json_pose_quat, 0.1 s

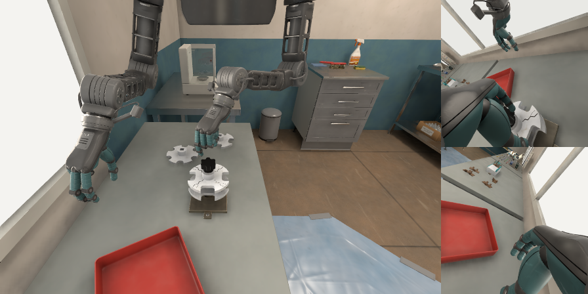R 468 -404 1054, -1 0 -100, 90 -45 -1, 57, tips 15 11 124, 24 82 125, 6 83 125, -10 40 66. L 333 -129 1043, 0 0 -100, -67 74 0, 34, tips 15 -13 125, 15 -81 126, 6 -44 74, -10 -40 66. Base. Camera 873 -196 1407, -82 16 -55, 19 98 0
{"right": {"position": [0.468, -0.404, 1.054], "rotation": [0.002, -0.850, -0.527, 0.004], "gripper": 0.057, "thumb": [0.015, 0.011, 0.124], "index": [0.024, 0.082, 0.125], "middle": [0.006, 0.083, 0.125], "ring": [-0.010, 0.040, 0.066]}, "left": {"position": [0.333, -0.129, 1.043], "rotation": [0.001, -0.362, 0.932, -0.001], "gripper": 0.034, "thumb": [0.015, -0.013, 0.125], "index": [0.015, -0.081, 0.126], "middle": [0.006, -0.044, 0.074], "ring": [-0.010, -0.040, 0.066]}, "base": [0.000, 0.000, 0.000]}

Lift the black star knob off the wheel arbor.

{"right": {"ring": [-0.010, 0.040, 0.067]}, "left": {"position": [0.346, -0.132, 1.043], "rotation": [0.001, -0.254, 0.967, -0.001], "index": [0.015, -0.080, 0.125], "middle": [0.006, -0.043, 0.073]}}
